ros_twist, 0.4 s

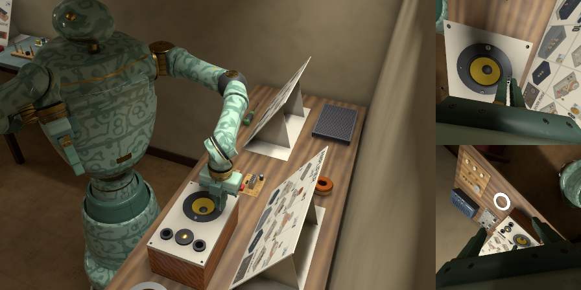R 400 -226 367, 42 2 -91, -89 19 -40, 96. L 585 80 164, 0 0 -100, 89 45 0, 8. Base. Camera 1134 -411 963, -59 52 -62, 66 76 0

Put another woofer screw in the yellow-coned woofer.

right_twist: {linear: {x: 0.000, y: 0.000, z: 0.000}, angular: {x: 0.00, y: 0.00, z: 0.00}}
right_gripper: {position: 0.096}
left_twist: {linear: {x: 0.002, y: 0.000, z: -0.009}, angular: {x: 0.00, y: 0.00, z: 0.00}}
left_gripper: {position: 0.000}
cmd_vel: {linear: {x: 0.000, y: 0.000}, angular: {z: 0.000}}
